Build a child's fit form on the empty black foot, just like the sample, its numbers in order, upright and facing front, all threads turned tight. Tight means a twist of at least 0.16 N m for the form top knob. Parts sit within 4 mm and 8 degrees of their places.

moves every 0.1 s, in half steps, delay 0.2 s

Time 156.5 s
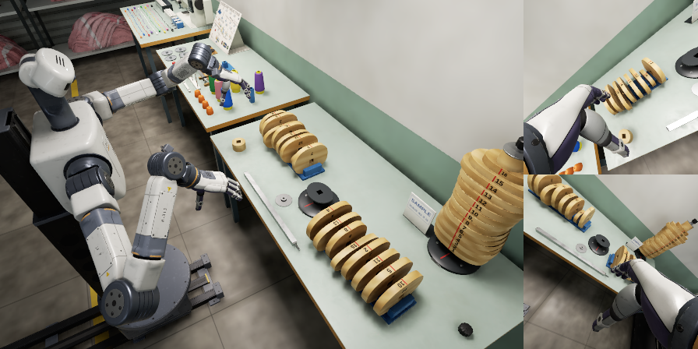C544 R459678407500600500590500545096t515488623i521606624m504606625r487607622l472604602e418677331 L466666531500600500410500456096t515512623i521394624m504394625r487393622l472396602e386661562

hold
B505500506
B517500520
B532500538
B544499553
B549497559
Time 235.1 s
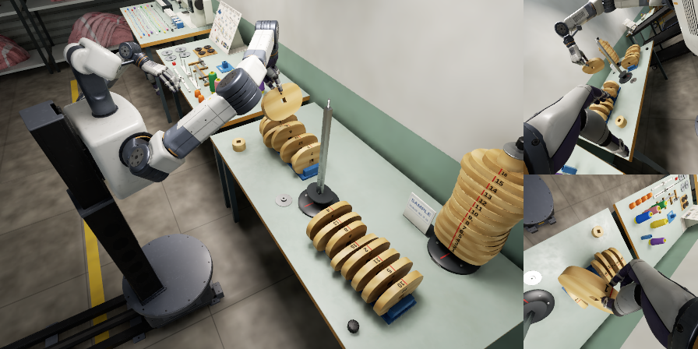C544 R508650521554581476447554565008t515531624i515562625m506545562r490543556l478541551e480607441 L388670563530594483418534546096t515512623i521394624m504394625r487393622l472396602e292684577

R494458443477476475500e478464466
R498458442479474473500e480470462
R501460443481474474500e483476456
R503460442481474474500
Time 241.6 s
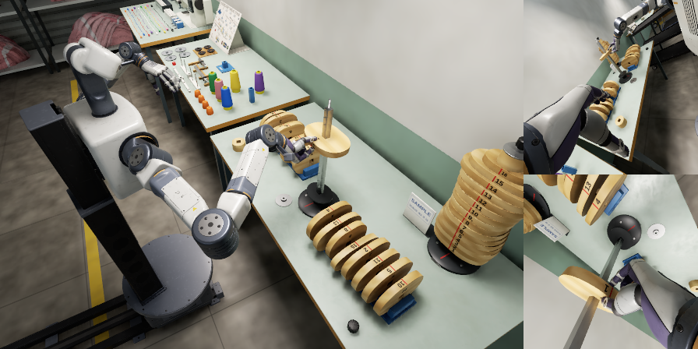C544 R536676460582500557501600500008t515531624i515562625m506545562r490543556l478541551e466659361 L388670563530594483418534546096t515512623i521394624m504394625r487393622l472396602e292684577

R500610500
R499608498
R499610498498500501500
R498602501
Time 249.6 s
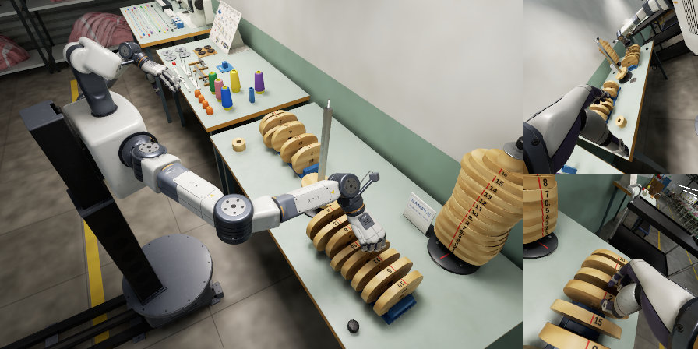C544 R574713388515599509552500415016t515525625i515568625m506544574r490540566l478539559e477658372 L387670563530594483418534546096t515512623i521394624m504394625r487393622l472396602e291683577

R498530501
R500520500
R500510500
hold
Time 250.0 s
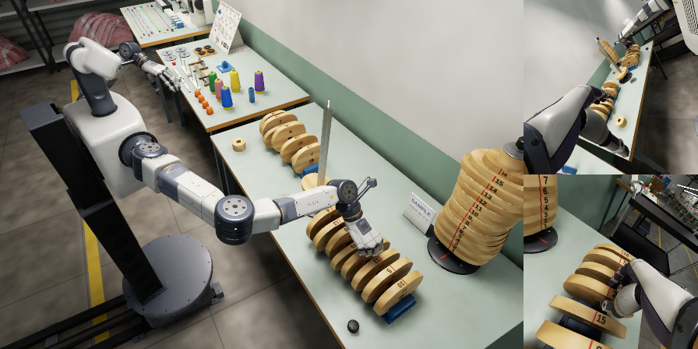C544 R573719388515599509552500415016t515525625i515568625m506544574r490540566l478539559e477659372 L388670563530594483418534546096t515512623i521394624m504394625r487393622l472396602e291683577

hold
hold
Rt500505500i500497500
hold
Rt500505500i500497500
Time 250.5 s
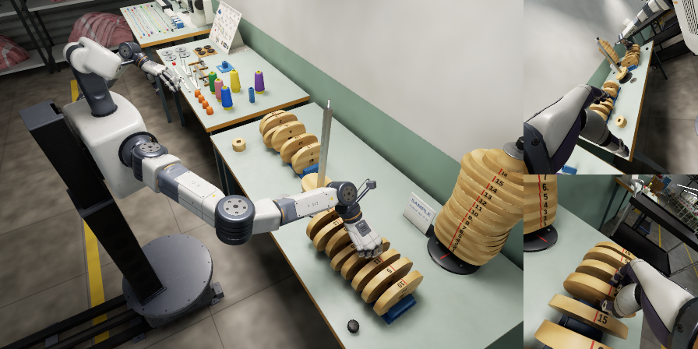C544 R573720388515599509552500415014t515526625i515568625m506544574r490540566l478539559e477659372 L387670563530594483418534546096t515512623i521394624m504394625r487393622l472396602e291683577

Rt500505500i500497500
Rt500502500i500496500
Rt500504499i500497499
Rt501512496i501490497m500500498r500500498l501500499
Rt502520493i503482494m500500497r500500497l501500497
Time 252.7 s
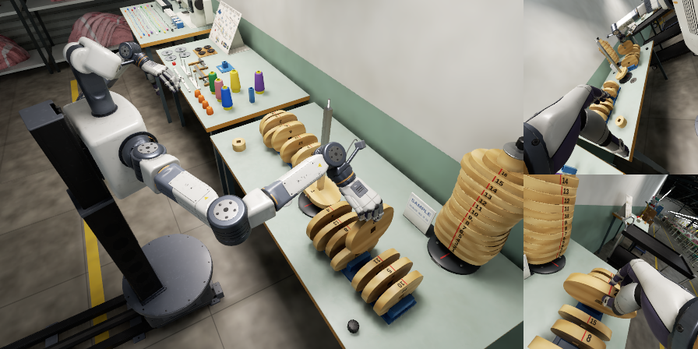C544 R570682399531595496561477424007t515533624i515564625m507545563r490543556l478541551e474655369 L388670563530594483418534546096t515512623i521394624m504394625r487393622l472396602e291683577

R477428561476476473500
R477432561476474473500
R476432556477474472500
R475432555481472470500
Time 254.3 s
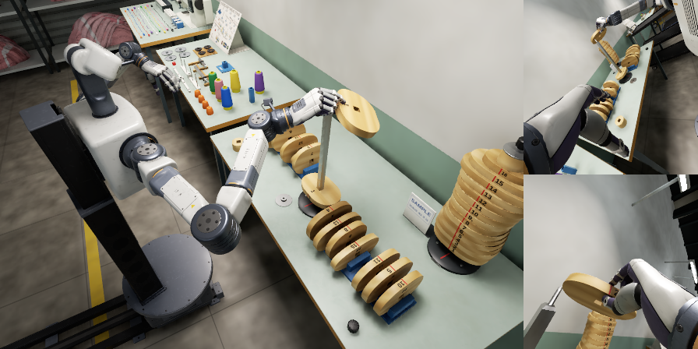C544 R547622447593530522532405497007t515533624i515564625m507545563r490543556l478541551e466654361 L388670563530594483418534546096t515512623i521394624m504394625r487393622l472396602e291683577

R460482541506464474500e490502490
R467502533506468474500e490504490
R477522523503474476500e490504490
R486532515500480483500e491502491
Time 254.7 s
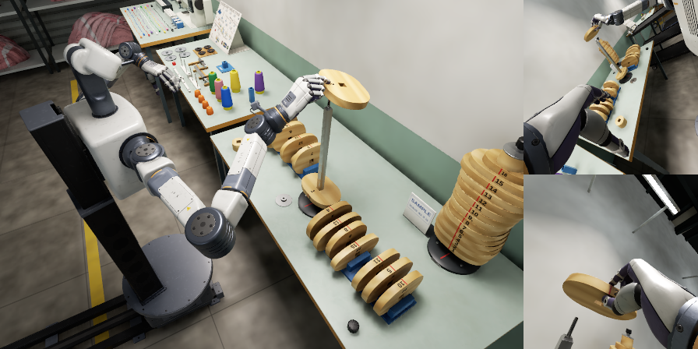C544 R538616457588510547512401499007t515533624i515564625m507545563r490543556l478541551e463655359 L388670563530594483418534546096t515512623i521394624m504394625r487393622l472396602e291683577

R492528506499488488500e495502493
R497518502500494493500e498500497
R500506500t501520493e502500499
Re502500499
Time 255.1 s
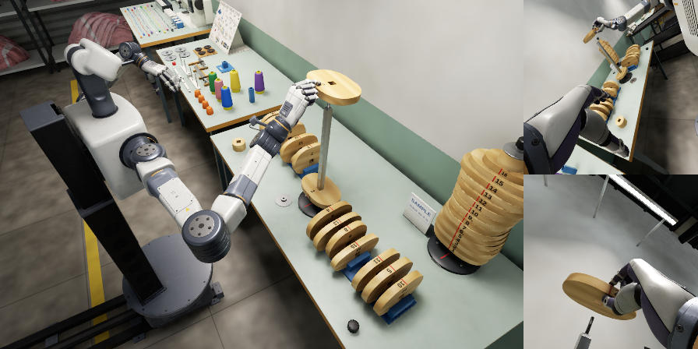C544 R535622460582501557501400500007t515533624i515564625m507545563r490543556l478541551e462655358 L388670563530594483418534546096t515512623i521394624m504394625r487393622l472396602e291683577

hold
hold
hold
hold
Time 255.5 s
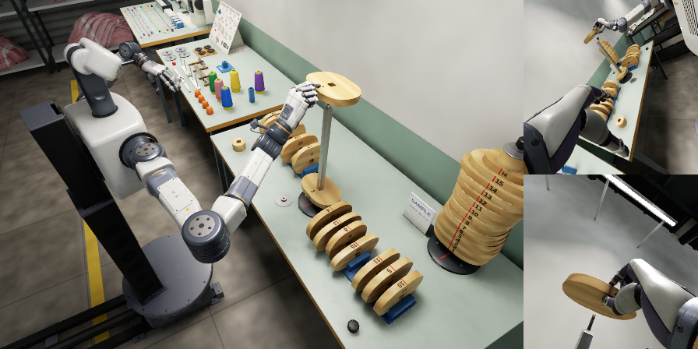C544 R536622460582500558501400500007t515533624i515564625m507545563r490543556l478541551e462655358 L388670563530594483418534546096t515512623i521394624m504394625r487393622l472396602e291683577

hold
hold
hold
R497510500502500496500
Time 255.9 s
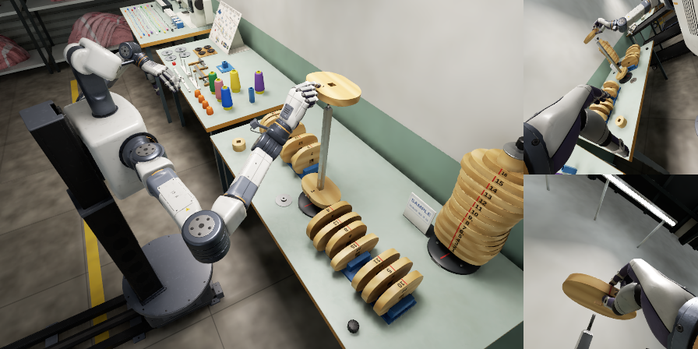C544 R536622460582500558501400500007t515533624i515564625m507545563r490543556l478541551e462655358 L388670563530594483418534546096t515512623i521394624m504394625r487393622l472396602e291683577

R497522500503500493500
R497532500503500493500
R497536500503500493500
R497538500
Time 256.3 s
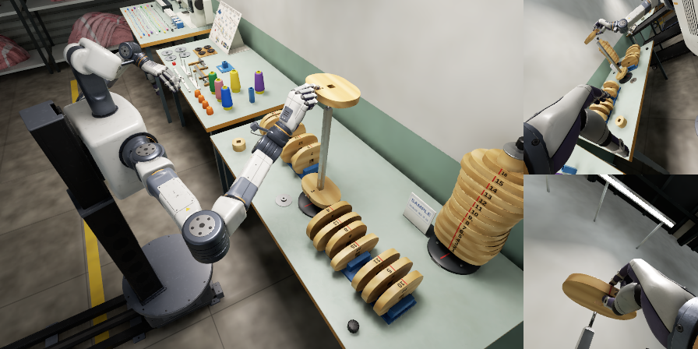C544 R535625460582498558498400499007t515533624i515564625m507545563r490543556l478541551e462655358 L388670563530594483418534546096t515512623i521394624m504394625r487393622l472396602e291683577

R498536501
R498536501
R500534500
R500532500
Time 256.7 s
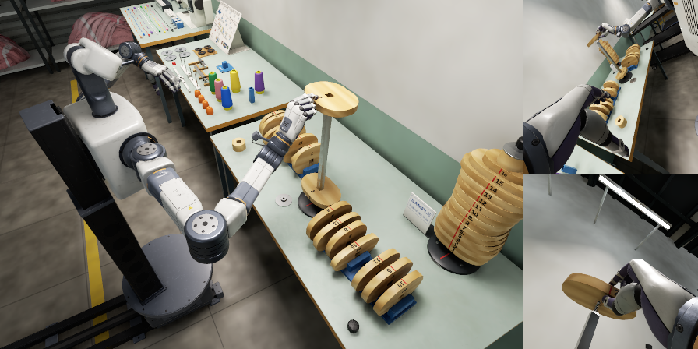C544 R535633460582495558496400498007t515533624i515564625m507545563r490543556l478541551e462655358 L388670563530594483418534546096t515512623i521394624m504394625r487393622l472396602e291683577

R500524500
R500514500
hold
hold
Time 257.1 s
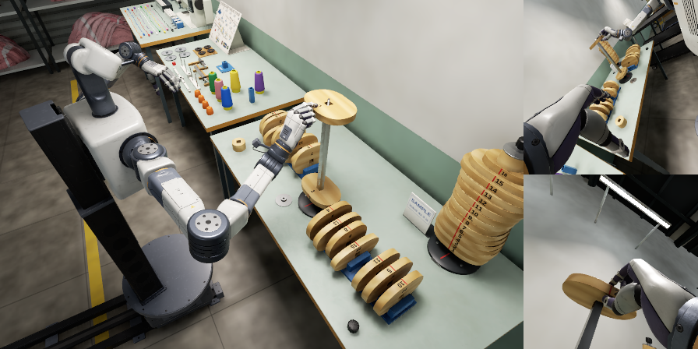C544 R535640460582495558496400498007t515533624i515564625m507545563r490543556l478541551e463655359 L388670563530594483418534546096t515512623i521394624m504394625r487393622l472396602e291683577

hold
hold
R500510500
R500526500
R500548500500502500500t501519494i504479492
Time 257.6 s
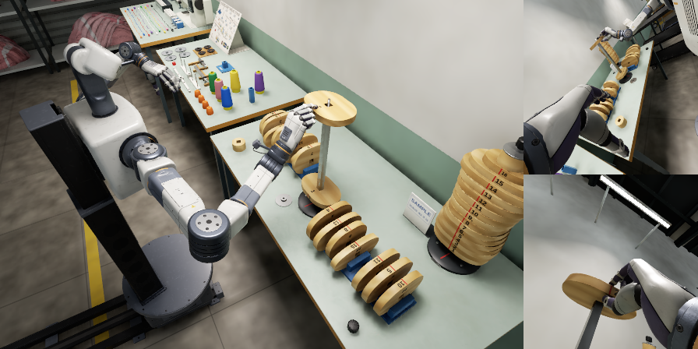C544 R535641460582495558496400498007t515533624i515564625m507545563r490543556l478541551e463655359 L388670563530594483418534546096t515512623i521394624m504394625r487393622l472396602e291683577

R500566500
R501584502
R501598502
R501604502
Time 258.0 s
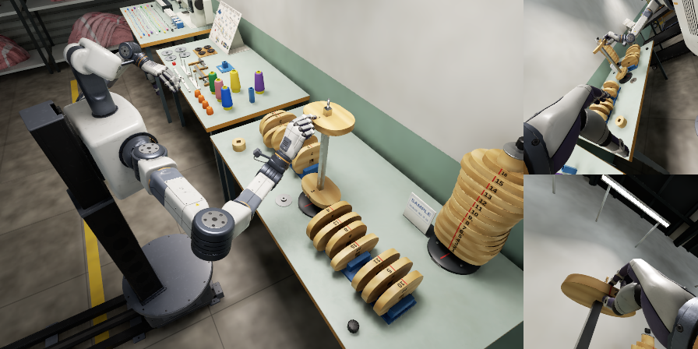C544 R535654460582495557496400498007t514532624i516563625m507545563r490543556l478541551e466656361 L387670563530594483418534546096t515512623i521394624m504394625r487393622l472396602e291683577

R500606500
R500606500
R501604502e540526545
R501604502e539530551
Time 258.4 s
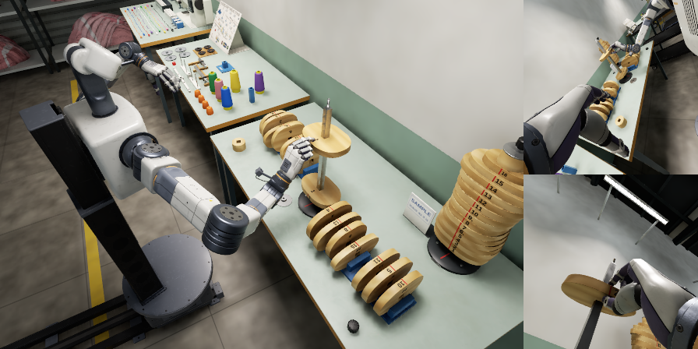C544 R535677460582495557496400498007t514532624i516563625m507545563r490543556l478541551e473661368 L388670563530594483418534546096t515512623i521394624m504394625r487393622l472396602e291683577

R501598502e534536552
R500588500t502520493e526536543
R500570500e520532538
R500550500
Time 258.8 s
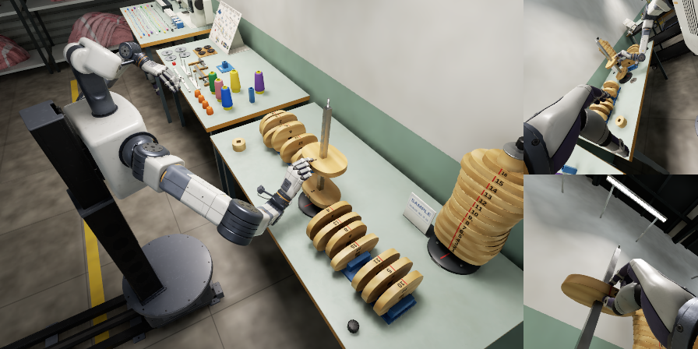C544 R535699460582495557496400498007t514532624i516563625m507545563r490543556l478541551e481668379 L388670563530594483418534546096t515512623i521394624m504394625r487393622l472396602e291683577

R500530500
R500514500
hold
hold
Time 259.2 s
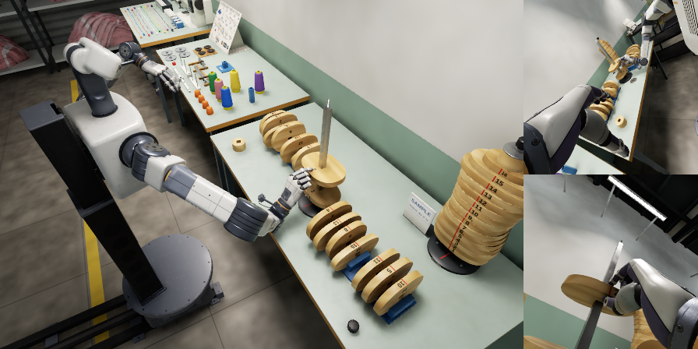C544 R535706460582495557496400498007t514532624i516563625m507545563r490543556l478541551e482672383 L388670563530594483418534546096t515512623i521394624m504394625r487393622l472396602e291683577

Rt503520493
R500500500501500502500t503515495i502485494
R501506502499500506500t501505499i501495499
R501512502496500508500t500499500i500501500
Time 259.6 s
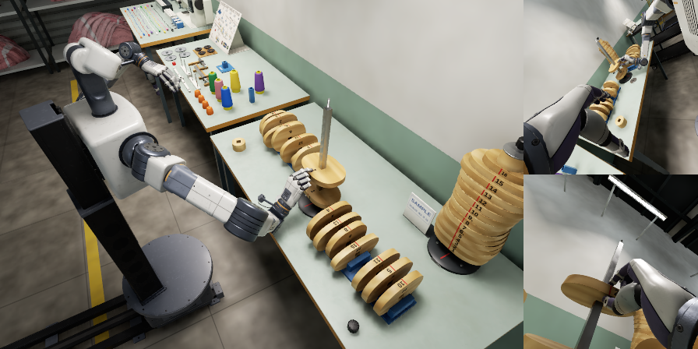C544 R535707460582496557497400498007t515532624i517563625m507545563r490543556l478541551e482672383 L388670563530594483418534546096t515512623i521394624m504394625r487393622l472396602e291683577

R503522500494500512500t499497500i500503500
R504530502492500516500t499496500i500504500
R504530502491500519500i500503500
R504528502493500517500i499500500
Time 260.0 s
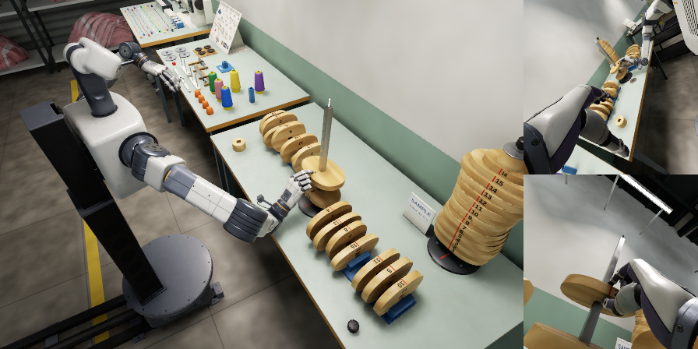C544 R536711461582506557505400502014t514528625i517567625m507545563r490543556l478541551e482672382 L387670563530594483418534546096t515512623i521394624m504394625r487393622l472396602e291683577

R503526500493500515500i500499500
R503524500493500515500
R503524500493500515500t500502499
R503522500494502512500t501502499
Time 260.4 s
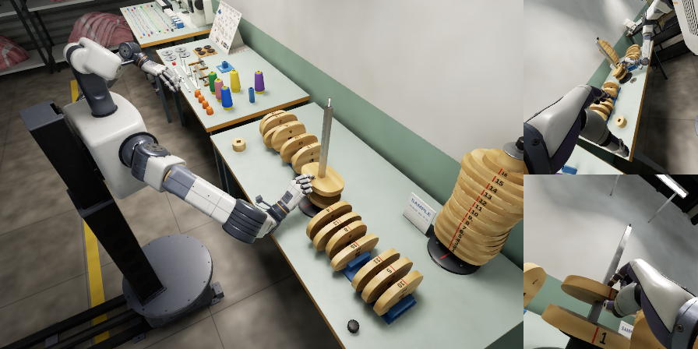C544 R536718461581519556517402507016t514526625i516567625m507545563r490543556l478541551e481671381 L388670563530594483418534546096t515512623i521394624m504394625r487393622l472396602e291683577

R502520503494500509500t501502499
R502516503494500509500t501502499
hold
Rt500502500
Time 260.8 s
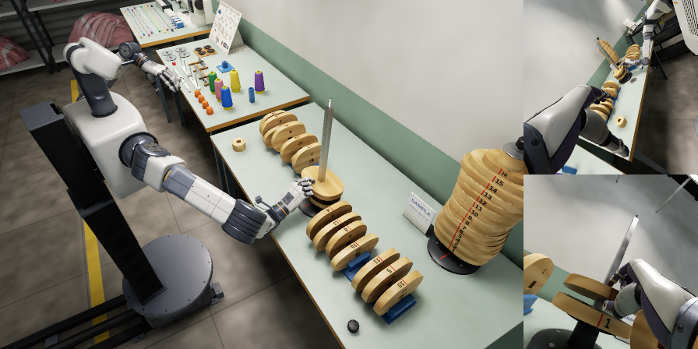C544 R537723461579527555525404511015t515527624i517567625m507545563r490543556l478541551e481671381 L388670563530594483418534546096t515512623i521394624m504394625r487393622l472396602e291683577

hold
R500500500
hold
hold
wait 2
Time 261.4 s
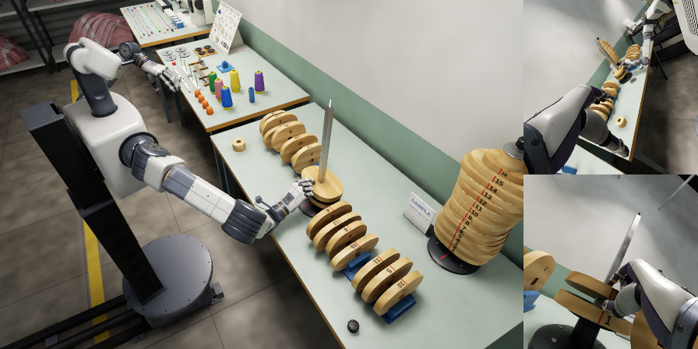C544 R537723461579528555526404512014t515527624i517567625m507545563r490543556l478541551e481671381 L388670563530594483418534546096t515512623i521394624m504394625r487393622l472396602e291683577

hold
R496500498t499502500
R487500495
R477498489
R471498486
R470500485498498501500
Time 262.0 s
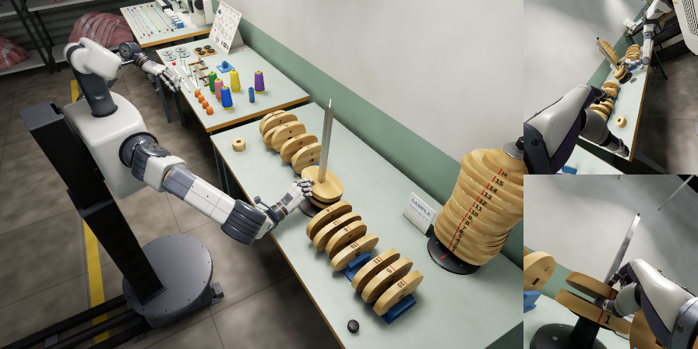C544 R534723460579528555526404512014t514528624i517567625m507545563r490543556l478541551e480671379 L388670563530594483418534546096t515512623i521394624m504394625r487393622l472396602e291683577

R473500490496496501500
R475496503490492500500t501498500m500499503r500498502l500499501
R473490521480486500500t501497500i499501500m500498507r500499504l500499503
R471486543476480500500m500498507r500497504l501497504
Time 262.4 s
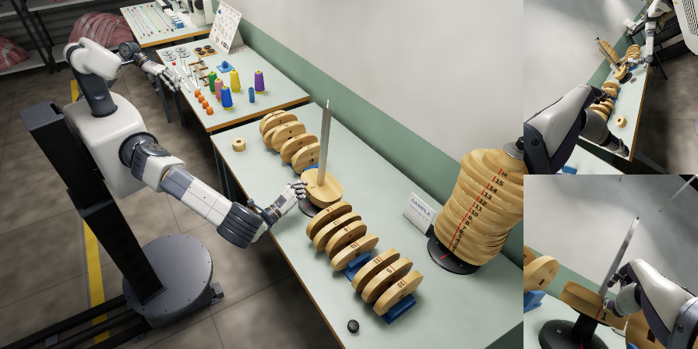C544 R528722458577530556526405516013t514528624i517567625m507545563r490543556l478541551e478669376 L388670563530594483418534546096t515512623i521394624m504394625r487393622l472396602e291683577

R471482563471478501500i499501500m499500506r500499506l501499505
R473480579471478501500m499500505r500500504
R475478589471478501500m500500502r500500504l500500502e511488512
R477478595470476499500m500500502l500500502e518488522
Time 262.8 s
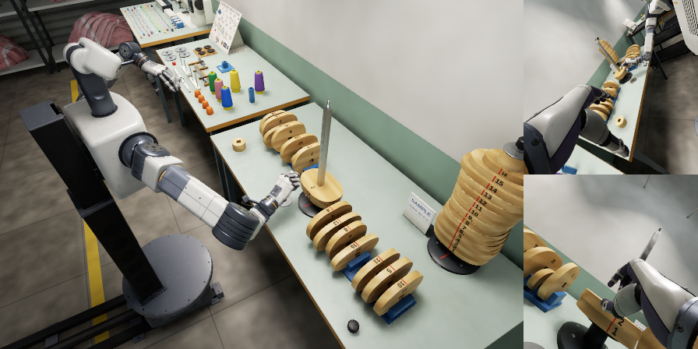C544 R522719471568543559522411539015t515526624i516568625m506543572r490541563l479539557e477665373 L387670563530594483418534546096t515512623i521394624m504394625r487393622l472396602e291683577

R479478598468476500500r500500502
R482480599470476502500l500500502
R485480596471478501500r500500501
R489480599470478499500
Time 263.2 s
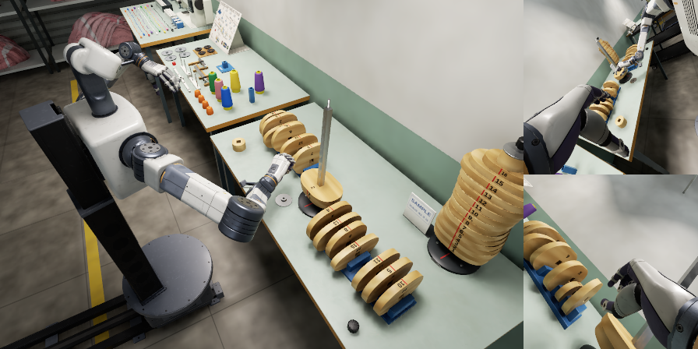C544 R517715492558556559513422561015t515526624i516568625m506543574r490541565l478539559e482663379 L387670563530594483418534546096t515512623i521394624m504394625r487393622l472396602e291683577

R490480600470478499500e540474570
R490480600470476499500e541462581
R493480601470476499500e539446595 Le500498500
R494482602471478501500e533430612
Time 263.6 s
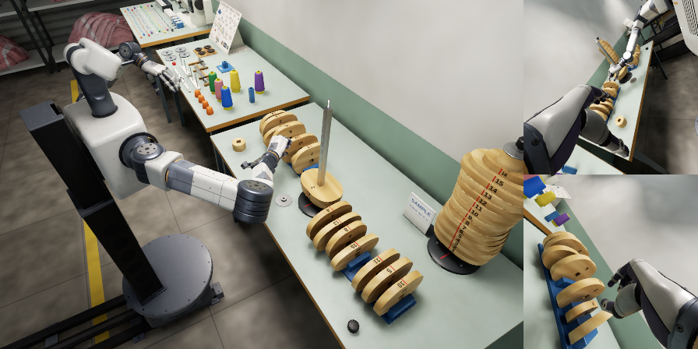C544 R515712514549569554501438578015t515526624i516568625m506543574r490540566l478539560e490658394 L388670563529594483418534546096t515512623i521394624m504394625r487393622l472396602e291683577

R496482601471478501500e523418621
R496482604470478499500e508406632
R497482603470478499500
R497486603470478499500
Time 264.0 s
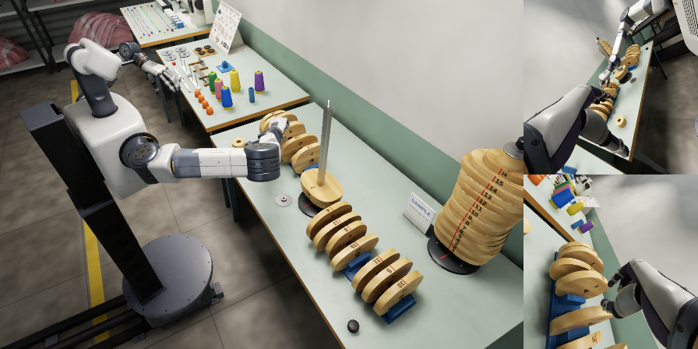C544 R513708536540580545486457589015t515526624i516568625m506543574r490540566l478539560e495642420 L388670563529594483418534546096t515512623i521394624m504394625r487393622l472396602e291683577

R497486603470478499500
R496488601470478499500
R495492600472478498500
R494500588472478498500e453516617
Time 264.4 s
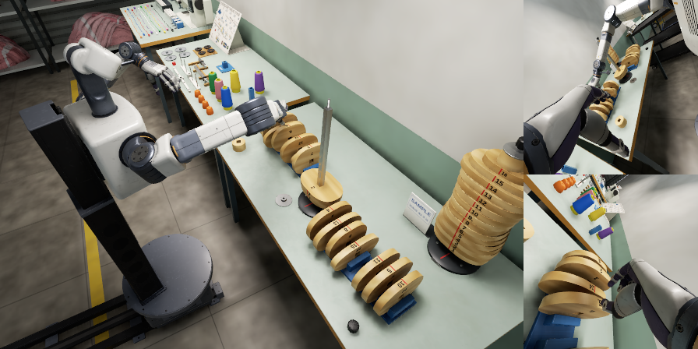C544 R513706557534589532471478593015t515526624i516568625m506543574r490540566l478539560e488628451 L388670563529594483418534546096t515512623i521394624m504394625r487393622l472396602e291683577

R494508571473480500500e462540598
R499514547477484499500e471548573
R501514526484490499500e481540546
R500512510492494499500
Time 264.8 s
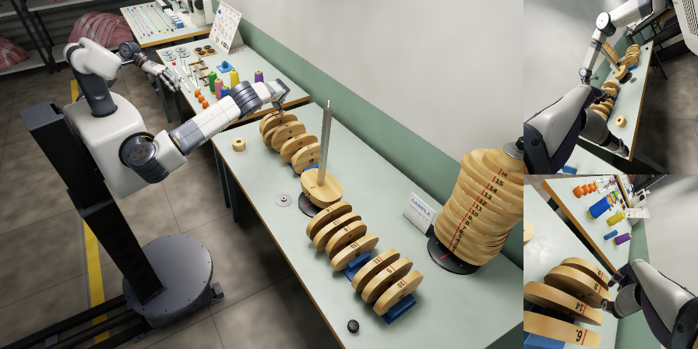C544 R511707572530593519457496590015t515526624i516568625m506543574r490540566l478539560e479635473 L387670563530594483418534546096t515512623i521394624m504394625r487393622l472396602e291683577

R500506503497496500500
hold
hold
hold
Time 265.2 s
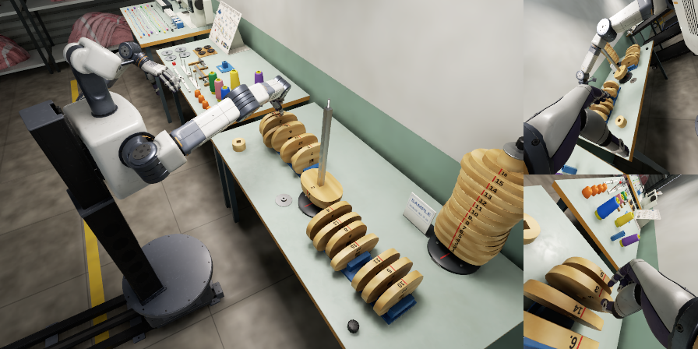C544 R511709574530594516454500589015t515526624i516568625m506543574r490540566l478539560e478639476 L387670563530594483418534546096t515512623i521394624m504394625r487393622l472396602e291683577

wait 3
R502508499
R499518498
R499528498e509524499
R500532500e509532496
R500530500e508528497
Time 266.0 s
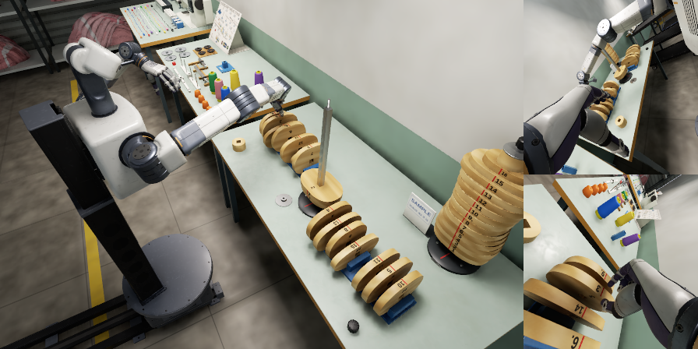C544 R511711573530594516454500589015t515526624i516568625m506543574r490540566l478539560e479641476 L387670563530594483418534546096t515512623i521394624m504394625r487393622l472396602e291683577

R500520500e504518499
R500508500e503510498
hold
hold
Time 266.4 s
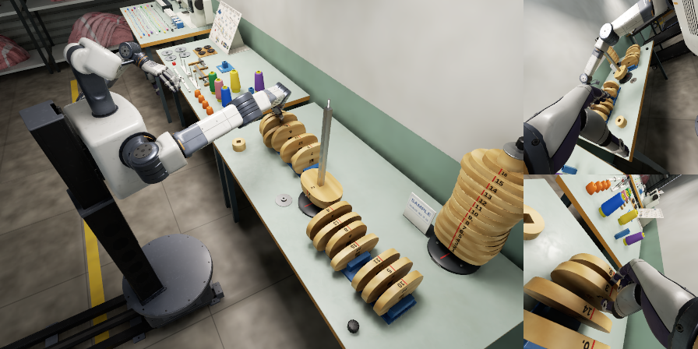C544 R512717573530594516454500589015t515526624i516568625m506543574r490540566l478539560e480645475 L388670563530594483418534546096t515512623i521394624m504394625r487393622l472396602e291683577

Rt500504500i499496500
hold
Rt500504500i500495500
Rt500504500i500495500
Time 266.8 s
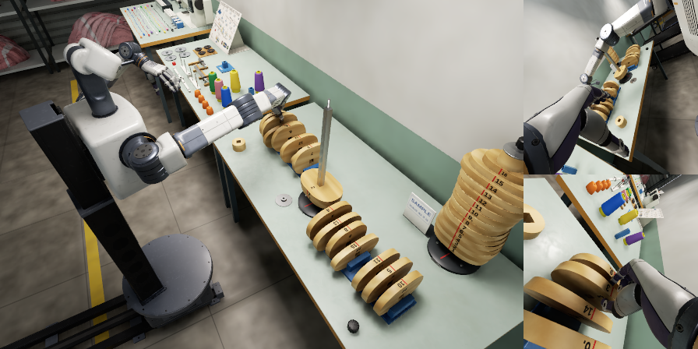C544 R511717573530594516454500589011t515528624i515566625m506543574r490540566l478539560e480645475 L388670563530594483418534546096t515512623i521394624m504394625r487393622l472396602e291683577

Ri500499500
Rt501506499i501493498r500500499l501500499
R500502500t502513496i503484495m500500497r500500497l501500497
Rt502520493i504478492
Rm500500497r500500497l501500497
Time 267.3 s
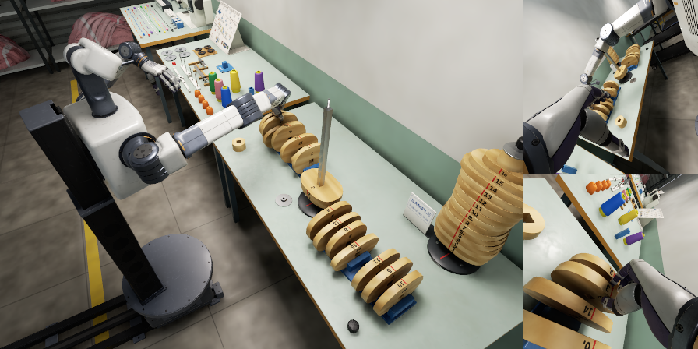C544 R511717573530594516454500589008t515531624i515563625m506543573r490540565l479539558e480645475 L387670563530594483418534546096t515512623i521394624m504394625r487393622l472396602e291683577

Rt502521493i503479492m500500497r500500497l501501497
Rm500500497r500500497
Rm500500497r500500497l500500498
R500498500m500500497r500500497l500500498
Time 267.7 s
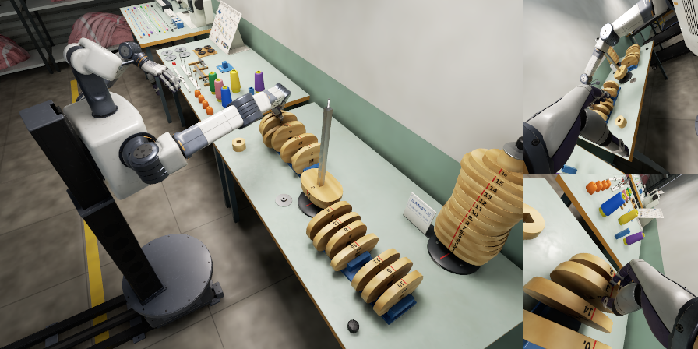C544 R511717573530594516454500589007t515531624i515562625m506543569r490540561l479540555e480645475 L387670563530594483418534546096t515512623i521394624m504394625r487393622l472396602e291683577

R500486500
R501472502m500500497r500501498l500501498e503490493
R501454502e506488488
R499440498e508482484
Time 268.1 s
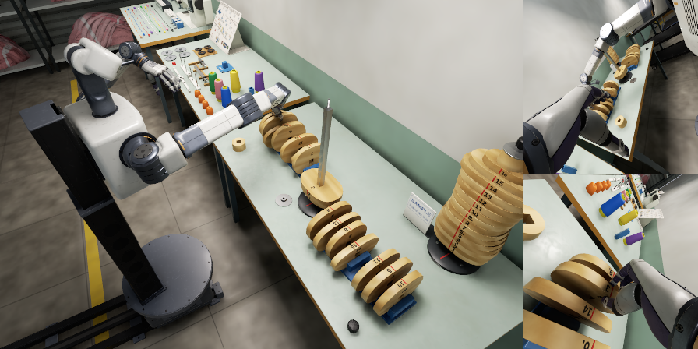C544 R511714574530594516454500589007t515531624i515562625m506544565r491540558l479540552e480644474 L388670563530594483418534546096t515512623i521394624m504394625r487393622l472396602e291683577

R499426498m500501498r499501499l500501499e506474484
R497416500500498497500
R494402499499492496500
R493392497500486493500m500501500r500502499
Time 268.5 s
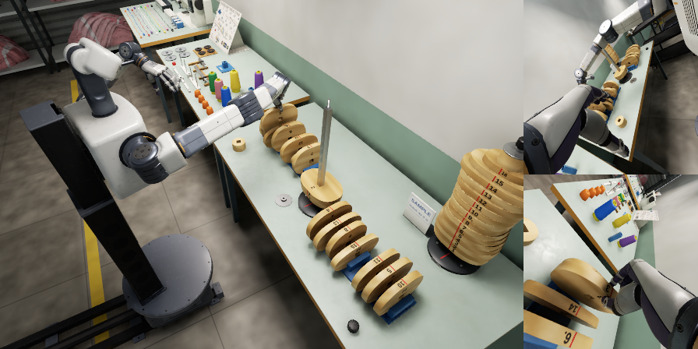C544 R511700573531594516453500588007t515531624i515562625m506544563r490542557l478541551e481639471 L388670563530594483418534546096t515512623i521394624m504394625r487393622l472396602e291683577

R491386494500482490500
R492390489500476486500
R493396483499472481500
R495410476498470480500
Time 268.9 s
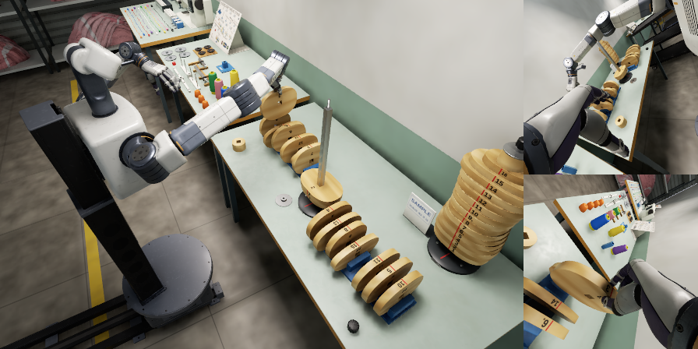C544 R510676572536591521442504581008t515531624i515562625m506545563r490543556l478541551e479628469 L388670563530594483418534546096t515512623i521394624m504394625r487393622l472396602e291683577

R499420471498468480500
R503428466498468480500
R505436462497470478500
R507442458495470476500
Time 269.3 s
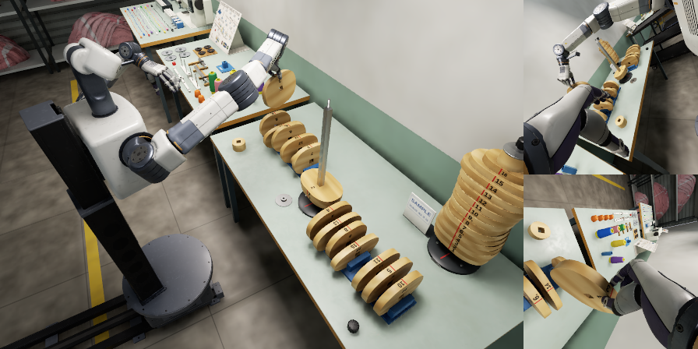C544 R510658567544585529426516566008t515531624i515562625m506545563r490543556l478541551e478620465 L388670563530594483418534546096t515512623i521394624m504394625r487393622l472396602e291683577

R511444453495470476500
R513448449495470476500
R517452444495472476500
R519454440494472475500
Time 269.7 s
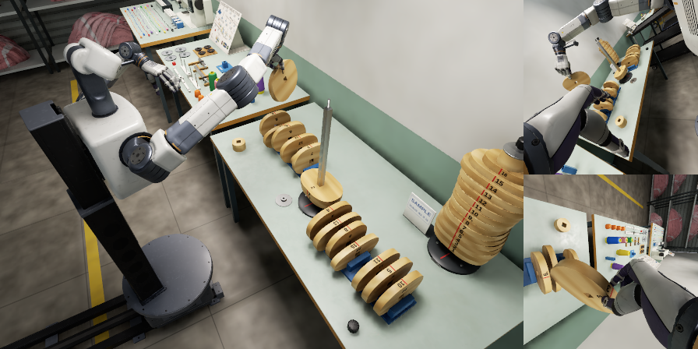C544 R512646557551577537418532547008t516531624i515562625m506545563r490543556l478541551e479614458 L388670563530594483418534546096t515512623i521394624m504394625r487393622l472396602e291683577

R520456434496474473500
R522458431496474473500e503472439
R524460424495474472500
R526460420494476470500
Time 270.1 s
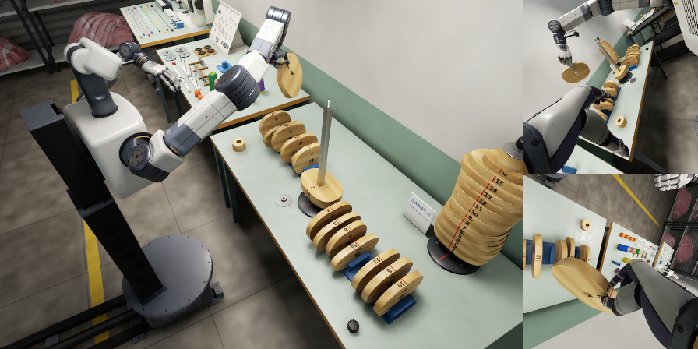C544 R517636543557568546418549529008t516531624i515563625m506545563r490543556l478541551e480609446 L388670563530594483418534546096t515512623i521394624m504394625r487393622l472396602e291683577

R527462414495478469500
R528464409495478469500
R530466400495480469500
R530468397497482468500
